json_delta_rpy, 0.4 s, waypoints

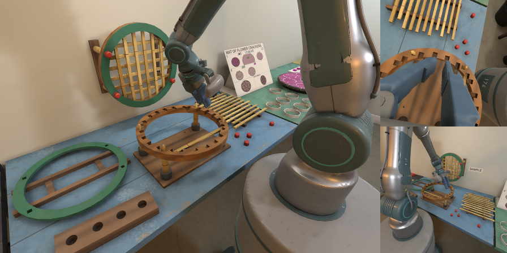R 452 9 187, 5 -49 -87, -99 -13 2, 17. Base. Camera -91 427 516, 71 -45 -54, -53 -85 0

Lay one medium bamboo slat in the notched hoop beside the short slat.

{"arm": {"position": {"x": 112.6, "y": -95.7, "z": -9.6}, "rotation": {"roll": -0.5, "pitch": -0.5, "yaw": 1.0}}, "base": {"forward": 0.0, "left": -0.1, "turn_left": 0.0}}
